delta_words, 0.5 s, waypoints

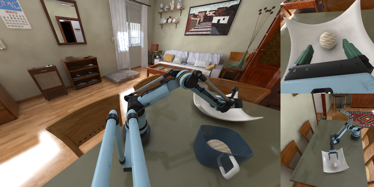R 576 406 556, 36 52 77, 90 0 -43, 94. Camera 1235, 0 52 86, 100 0 0

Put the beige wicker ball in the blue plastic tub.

R right 19 down 36 away 39 tipaway 0 close 8
